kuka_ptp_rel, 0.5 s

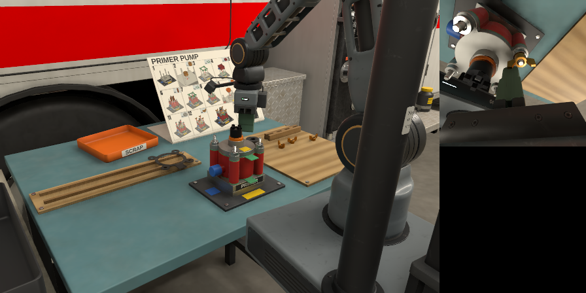R joints -7 9 123 0 48 -43, 417 41 144, 1 0 -100, 76 -65 0, 0. Torso joints 509. Base. Camera -316 538 466, 80 -46 -39, -49 -87 1

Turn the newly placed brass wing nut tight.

PTP_REL {A1 -1.70, A2 7.05, A3 -9.69, A4 0.00, A5 2.64, A6 1.71}
SET_base({forward -0.1, left 0.0, turn_left 0.05})
